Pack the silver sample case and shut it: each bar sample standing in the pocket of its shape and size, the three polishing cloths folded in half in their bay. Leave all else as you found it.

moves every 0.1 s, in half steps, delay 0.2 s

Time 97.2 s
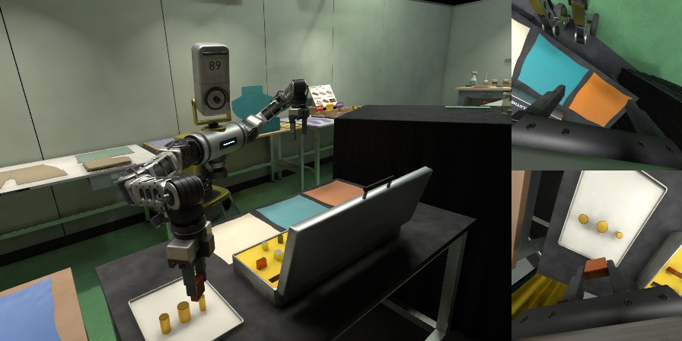C518 R465608383500600499530501595038e417569435 L545572583500600500553500585110e534538652

R550498538502530498500
R552498539502528500500
R559498541500528500500
R569498543500528500500
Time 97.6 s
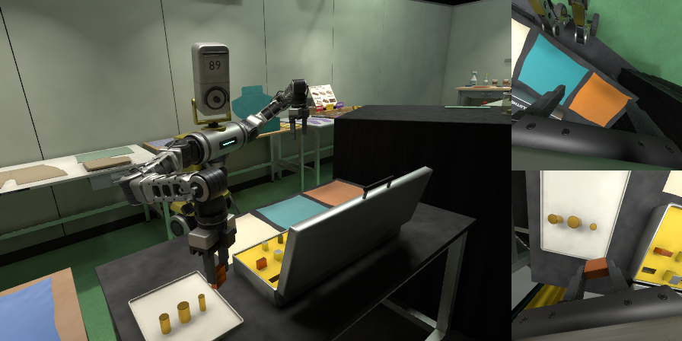C518 R474608391500600500548500588038e419568435 L545572583500600500553500585110e534538652

R574498541500528500500
R576498541500526500500
R576498541500526498500
R572502537500526498500
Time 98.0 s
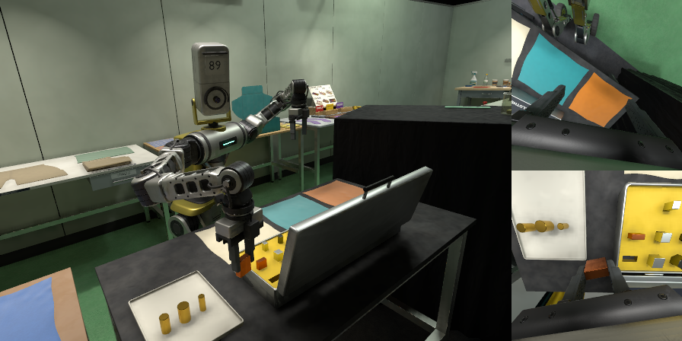C518 R488608400500600500566501576038e427569435 L545572583500600500553500585110e534538652

R557516529500522500500e544498505
R540530521500516500500e526506505
R519536510
R505536505
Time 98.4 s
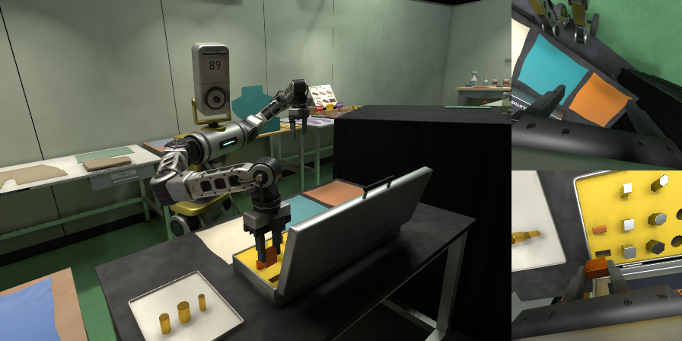C518 R504610408500600500579500561038e440570436 L545572583500600500553500585110e534538652

R500528500
R498520500
R500510500
R500502500
